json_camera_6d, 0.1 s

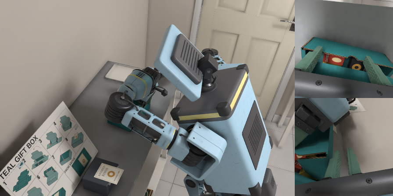R -57 -62 1598, -75 49 -45, -25 -84 -49, 16. L -17 48 1579, -16 73 67, -45 55 -70, 91. Base. Camera 1975, 5 -77 -63
{"right": {"position": [-0.057, -0.062, 1.598], "rotation": [0.611, 0.254, -0.750, -0.252, -0.836, -0.488], "gripper": 0.016}, "left": {"position": [-0.017, 0.048, 1.579], "rotation": [0.879, 0.412, -0.239, -0.449, 0.550, -0.704], "gripper": 0.091}, "base": [0.000, 0.000, 0.000]}

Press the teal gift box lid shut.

{"right": {"position": [-0.048, -0.040, 1.606], "rotation": [0.612, 0.249, -0.750, -0.258, -0.834, -0.488], "gripper": 0.017}, "left": {"position": [-0.018, 0.055, 1.584], "rotation": [0.885, 0.400, -0.239, -0.440, 0.550, -0.710], "gripper": 0.090}, "base": [0.000, 0.000, 0.000]}
